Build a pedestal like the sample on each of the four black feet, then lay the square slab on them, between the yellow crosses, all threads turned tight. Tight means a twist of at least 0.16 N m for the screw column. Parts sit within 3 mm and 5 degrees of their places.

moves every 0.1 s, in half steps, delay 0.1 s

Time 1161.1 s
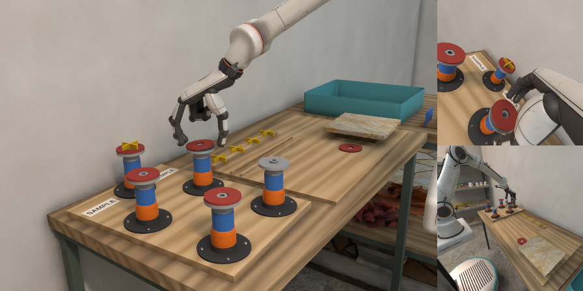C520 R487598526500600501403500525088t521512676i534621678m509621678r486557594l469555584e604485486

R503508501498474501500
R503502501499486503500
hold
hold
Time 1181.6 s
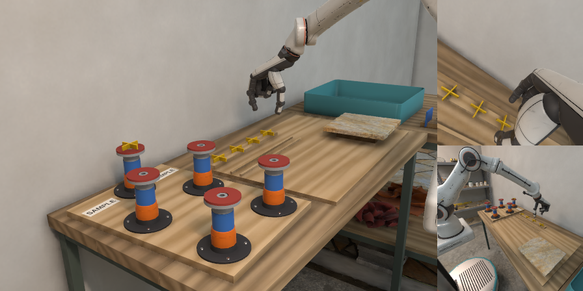C520 R540605622501600499421502562047t522519677i522614678m509562606r486557594l470555584e616501525

R501562533504496503500
R500550513
R500526500
hold
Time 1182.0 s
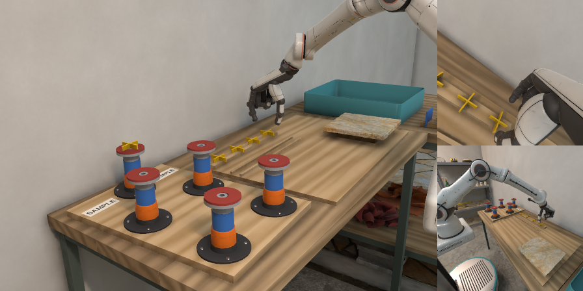C520 R541617629501600500420501559047t522519677i522614678m509562606r486557594l470555584e614508531

hold
hold
hold
hold
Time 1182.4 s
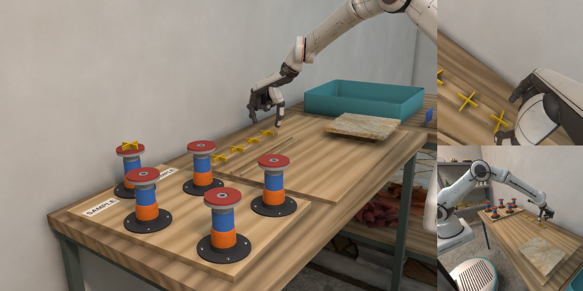C520 R541617629500600500420500560047t522519677i522614678m509562606r486557594l470555584e614508531

R498498496
R497498495
hold
hold
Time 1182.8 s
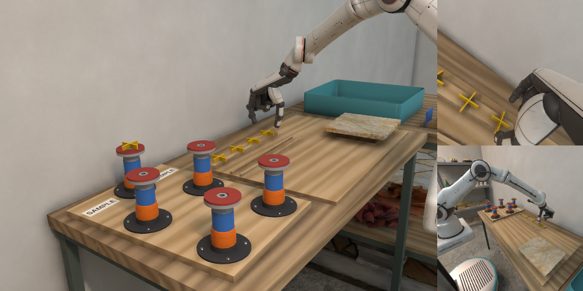C520 R540617628500600500420500560047t522519677i522614678m509562606r486557594l470555584e614508531

hold
R508504498
R514510497498502501500
hold
hold
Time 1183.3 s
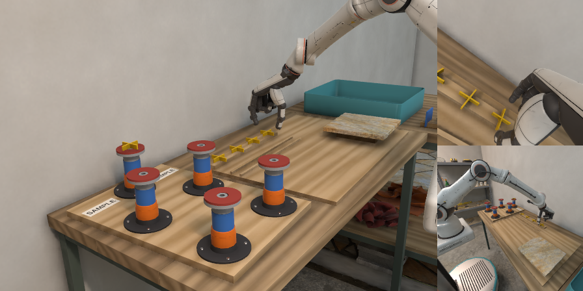C520 R542619628500600499420500560047t522519677i522614678m509562606r486557594l470555584e615508531

R501498497
hold
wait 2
R501514497t500506500i500495500
R501530497
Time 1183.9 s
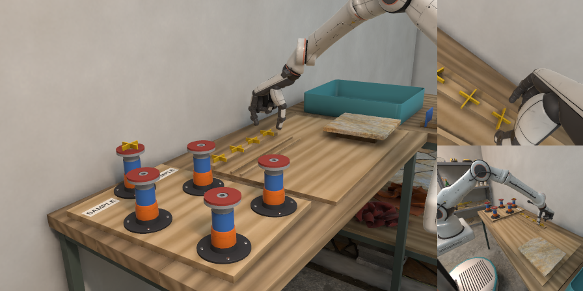C520 R542620628500600499420500560046t522520677i522613678m509562606r486557594l470555584e615509531

R501532497i500495500
R500522500t500504500i500496500
R501510497t499504500i499496500
R501502497t500504500i500496500
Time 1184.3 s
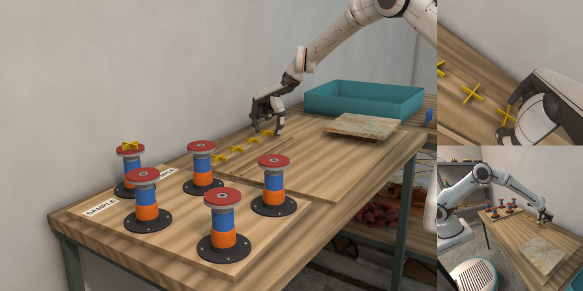C520 R542626628500600499420500560036t522527677i522607678m509562606r486557594l470555584e614511533

Rt500505500i500496500
Rt500505500i500496500
Rt499500500i499500500
Rt500503499i500496499m500500499r500500499
Rt501507499i501492499m500500496r500500496l501501497
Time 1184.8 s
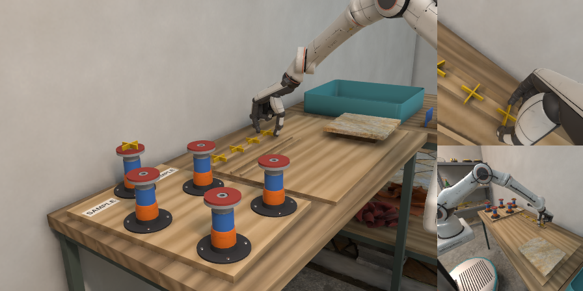C520 R542626628500600499420500560032t521529677i521605678m509562605r486557594l470555584e614511533

Rt501511498i501489498m500499495l501501496
R501494497m500500495r500500496
R501472497t501511498i501489498m500500495r500500496l501501496
R501448497t501511498m500500496r500500496
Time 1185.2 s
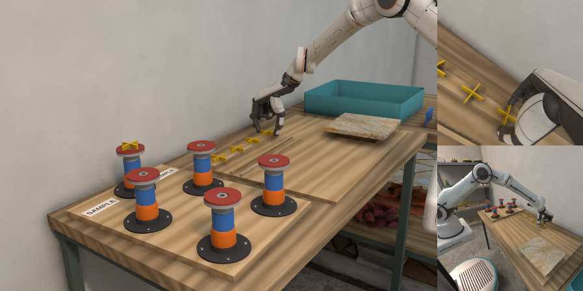C520 R542624628500600499420500560030t521531676i521603678m509562599r486557589l470556580e614510532

R496426493m500500496r500501496l501501497
R492418484m500500496r500501496l500501497
R481412467m500500496r500501496l500501497
R473418449m500500496r499501496l500501497
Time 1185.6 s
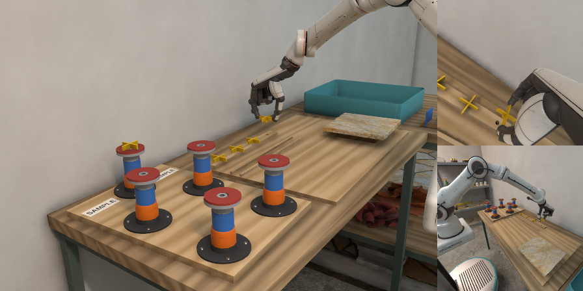C520 R540607625499600500420500560030t521531676i521603678m509562594r486558584l470558576e616502526

R461434430m500501496r499501497l500501497
R452450417
R449466411499498498500m500502498r500502498l500501498
R448478408
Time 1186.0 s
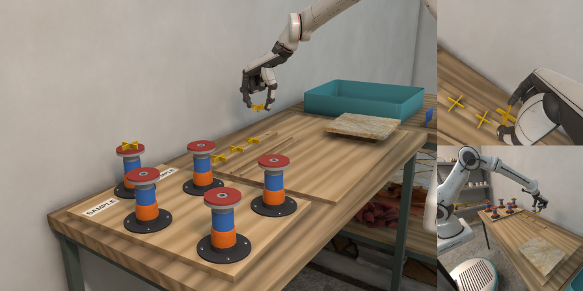C520 R530596608500600500420500560031t521531676i521603678m509563590r486559581l469559573e615492514

R448486408
R448488408
R447486406
R448486408
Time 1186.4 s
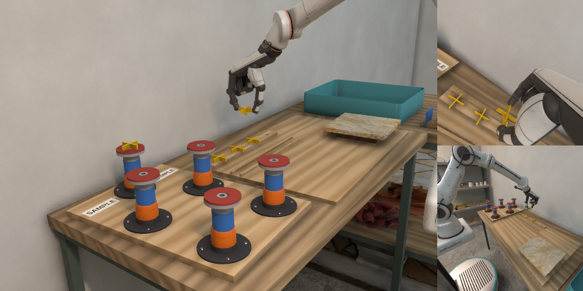C520 R518593588500600500420500560031t522531676i521603678m509564589r486560580l469559572e613487504

R448488408
R448488408
R449488407498498501500
R448486408
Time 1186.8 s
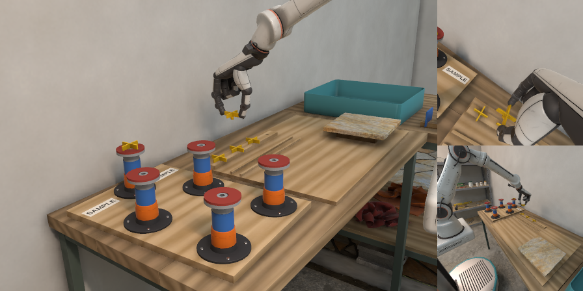C520 R506591568500600500420500560031t522531676i521603678m509564589r486560580l469559572e611484495

R448488408
R448488408
R449488407
R450486409498498501500
